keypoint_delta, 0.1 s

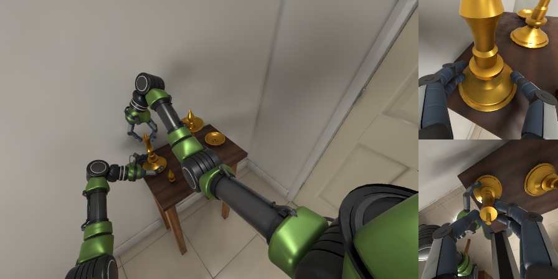R -268 492 555, 1 100 0, 96 -2 27, 29, tips 0 -24 145, 12 22 147, -12 22 147. L -269 649 548, 41 46 79, 85 11 -51, 79, tips 0 49 145, 12 -46 147, -12 -49 146. Base. Camera 1478, 0 67 74, 100 0 0

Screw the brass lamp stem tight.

R501500500512498491479500508t500508500i500494499m500492500 L500503500496501501504502496t500500500i500500500m500502500 B500500500
